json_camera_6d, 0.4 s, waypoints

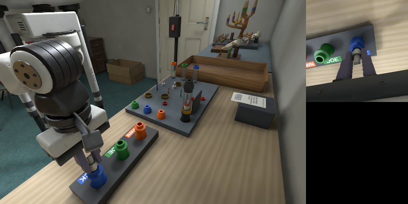R -139 137 328, 4 84 54, -53 47 -70, 19. Camera 387, -4 -84 -54
{"arm": {"position": [-0.139, 0.137, 0.328], "rotation": [0.845, 0.263, -0.465, -0.533, 0.474, -0.700], "gripper": 0.019}}

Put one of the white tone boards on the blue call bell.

{"arm": {"position": [-0.139, 0.145, 0.334], "rotation": [0.844, 0.262, -0.467, -0.534, 0.472, -0.701], "gripper": 0.014}}
